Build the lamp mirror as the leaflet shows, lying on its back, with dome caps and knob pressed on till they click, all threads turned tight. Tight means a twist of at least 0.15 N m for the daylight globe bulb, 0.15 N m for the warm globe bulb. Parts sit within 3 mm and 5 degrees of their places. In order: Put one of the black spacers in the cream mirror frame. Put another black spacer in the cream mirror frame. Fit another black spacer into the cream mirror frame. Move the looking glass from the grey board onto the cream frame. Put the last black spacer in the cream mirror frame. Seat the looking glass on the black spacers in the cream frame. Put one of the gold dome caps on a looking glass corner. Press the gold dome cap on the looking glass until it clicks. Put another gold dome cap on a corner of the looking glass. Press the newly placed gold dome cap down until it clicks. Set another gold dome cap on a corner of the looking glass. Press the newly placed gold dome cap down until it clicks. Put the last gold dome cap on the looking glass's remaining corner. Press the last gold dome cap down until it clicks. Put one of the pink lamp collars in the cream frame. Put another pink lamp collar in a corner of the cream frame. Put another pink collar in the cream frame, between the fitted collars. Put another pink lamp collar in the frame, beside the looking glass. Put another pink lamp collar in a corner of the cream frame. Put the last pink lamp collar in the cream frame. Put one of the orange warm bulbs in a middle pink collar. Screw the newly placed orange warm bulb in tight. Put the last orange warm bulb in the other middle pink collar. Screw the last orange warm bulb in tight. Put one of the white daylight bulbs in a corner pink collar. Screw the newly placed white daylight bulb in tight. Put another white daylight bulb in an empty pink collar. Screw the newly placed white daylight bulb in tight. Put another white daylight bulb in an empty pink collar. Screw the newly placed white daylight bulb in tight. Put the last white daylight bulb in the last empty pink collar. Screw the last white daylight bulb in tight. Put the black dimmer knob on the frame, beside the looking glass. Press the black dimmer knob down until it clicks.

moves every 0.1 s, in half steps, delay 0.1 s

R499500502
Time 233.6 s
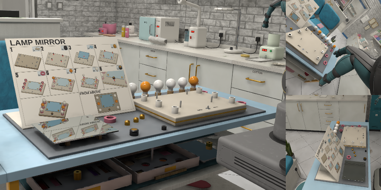C515 R612518549500600500448500586081t513490603i518589604m503590605e611487454

B502497501
B506488502
B511475504
B516462506
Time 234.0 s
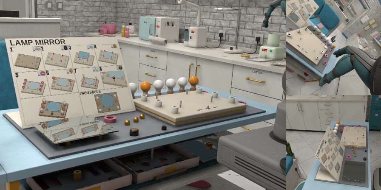C515 R613517551500600500448500585081t513490603i518589604m503590605e612487456

B521452507
B525444508
B528440509
B529438510
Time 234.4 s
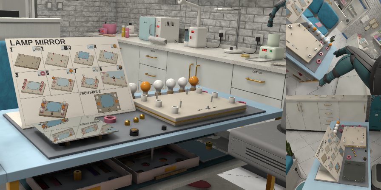C515 R624518569500600500446500584081t513490603i518589604m503590605e623487472

B528440510
B525445509
B521453508
B516463506
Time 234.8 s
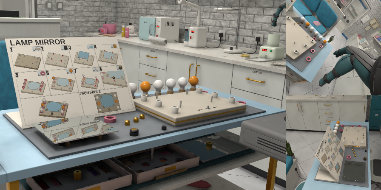C515 R635518591500600500444500583081t513490603i518589604m503590605e637487494

B511475504
B505488502
hold
hold
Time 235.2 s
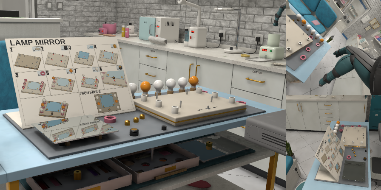C515 R640518600500600500443500582081t513490603i518589604m503590605e644487504

hold
hold
hold
hold
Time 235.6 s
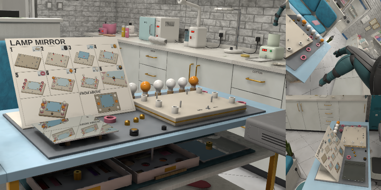C515 R639518599500600500443500582081t513490603i518589604m503590605e644487504

Ri501500500m501500500
Ri502500500
Rm502500500
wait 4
R483508495500496500500t500502501i500495501m500498500
R465516492500492500500t500507501i500490501m500492500
R447526497500486500500t500512501i500486501m500488500
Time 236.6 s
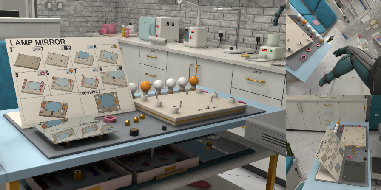C515 R639518599500600500443500582081t513490603i520588605m505589605e644487504

R435532510500484500500t500512501i500488500m500488500
R421538520500480500500i500489500m500488500
R403544525500478500500t500506499i500489500m500488500
R381546523500476500500t500503498i500489500m500488500
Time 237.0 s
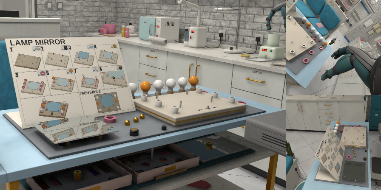C515 R630522599500600500436500577058t513503606i520572605m505575605e645487504

R360548515500476500500t500507499i500493500m500488500
R347548503500476500500t500510500i500494500m500495500
R341546488499476502500t500511500m500495500
R341544472499478502500t500503500
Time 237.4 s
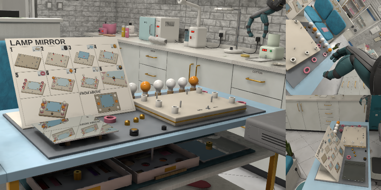C515 R609530602501600500427501568039t513510605i520561606m505562605e644486509

R344542456499478502500t501513498i499492498m500490498
R349540441499480502500t500503500i501500500m500499500
R352538429501480502500t500509499i500497499m500497499
R360538417501480502500t499499501i501504501m500504501
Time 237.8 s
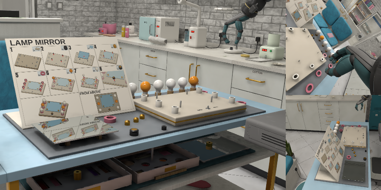C515 R585537596501600499419501559022t513521604i519555605m505555604e642485514

R368538405501480502500
R377540393500478500500
R388540386500478500500i500501500
R399544374499478502500
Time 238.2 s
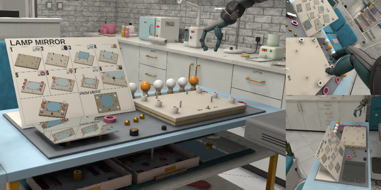C515 R563543582500600500413500550026t513520605i520559606m505559605e641484516

R412546368499476502500
R429550360499474502500
R440554357498472501500
R453558357498468501500
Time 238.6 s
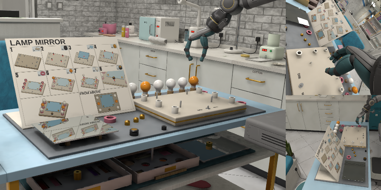C515 R548550561500600500408500538027t512520605i520559605m505559605e639484516

R458564358498466499500
R449570368500464500500
R433572380500466500500
R415578400499468502500
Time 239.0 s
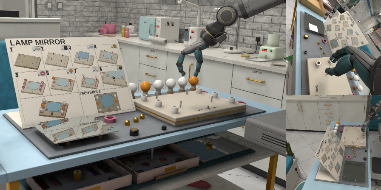C515 R540560539501600500402501521027t512520605i520559605m505559605e637484518

R404586415497472503500
R413600435497476503500
R431610452498482501500
R459602471
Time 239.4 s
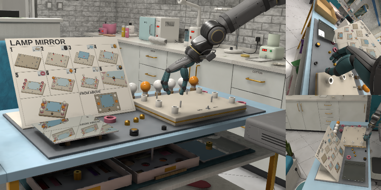C515 R526573524500600500400500505027t512520605i520559605m505559605e621487533

R481582488
R492552498
R499526504
hold
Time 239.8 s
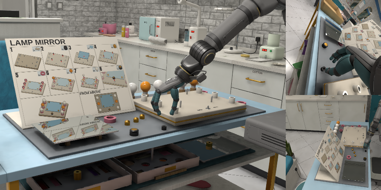C515 R521588519501600500400501500027t512520605i520559605m505559605e608493534

hold
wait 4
R503498505
hold
hold
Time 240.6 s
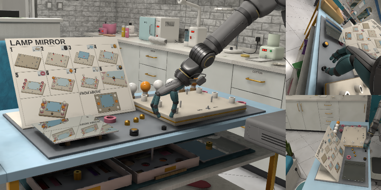C515 R521589520500600500400500501027t512520605i520559605m505559605e608493533

hold
hold
R500520506
R502544509499498502500
R502560509
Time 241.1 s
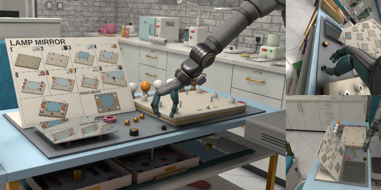C515 R521589520500600500400500501027t512520605i520559605m505559605e608493533

R503560505
R503540505502500501500
hold
hold
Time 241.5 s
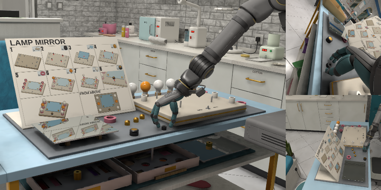C515 R521598521500600500400500500027t512520605i520559605m505559605e602496527

R501500502500500500500
hold
hold
hold
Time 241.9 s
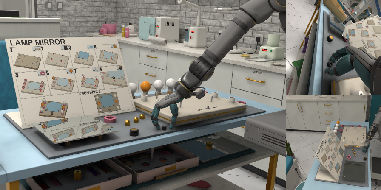C515 R521599521500600500400500500027t512520605i520559605m505559605e602496525

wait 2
R499500502
R499502502
hold
R502502501
hold
Rt501500499
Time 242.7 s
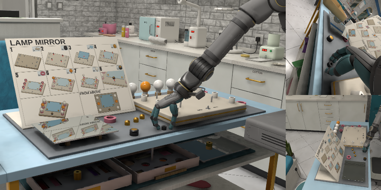C515 R521599521500600500400500500027t512520605i520559605m505559605e602496525

hold
hold
R501498502
R501496502
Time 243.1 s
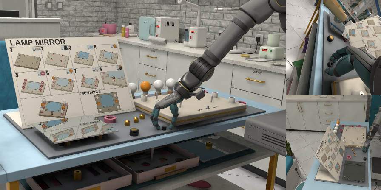C515 R521600521500600500400500500027t513520604i520559605m505559605e602496525

hold
Rt500500501
R499496502
hold
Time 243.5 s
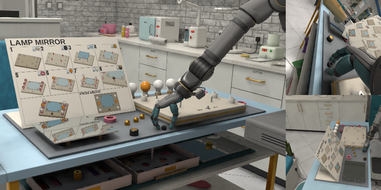C515 R521599521500600500400500500027t513519604i520559605m505559605e602496525

hold
hold
hold
Rt500506500i500495500m500495500
hold
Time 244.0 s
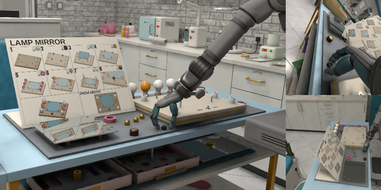C515 R521599521500600500400500500027t513520605i520559605m505559605e602496526

Rt500506500i500495500m500494500
Rt500506500i500494500m500494500
Rt500506500i500495500m500494500
Rt499506500i500494500m500494500
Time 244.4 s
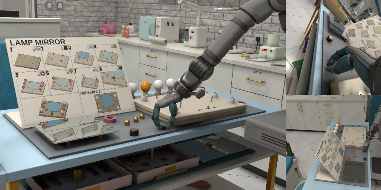C515 R521599521500600500400500500013t513527605i520552606m505552606e602496526

Rt499502499i500497499m500499499
Rt500506498m500497498
Rt501511496i499497498m500496497
Rt502513495i499496498m500494497
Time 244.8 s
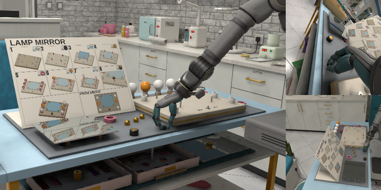C515 R521599521500600500400500500010t512528605i521550605m506551605e602496526

Rt502512496i499495499
Ri498494498
Rt501510497m499495498
hold
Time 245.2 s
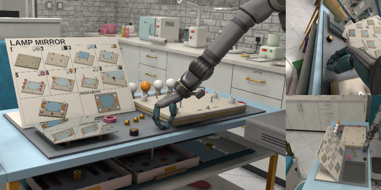C515 R521599521500600500400500500008t513530604i520550605m506550605e602496526

hold
R501480502
R503458503
R505424510500502500500
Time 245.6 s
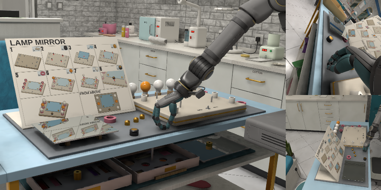C515 R521598521500600500400500500008t513530604i520550605m505550605e602496526

R509398519500504500500
R519384543500510500500
R530384567500516500500
R544410597500524500500
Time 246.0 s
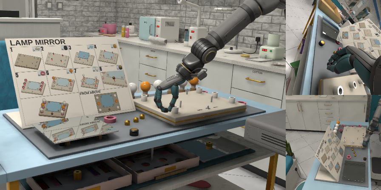C515 R522583525500600500400500503008t513530604i520550605m505550605e611492535

R554440620498530499500
R560474635498534499500
R561498641498536499500
R556524627501532498500
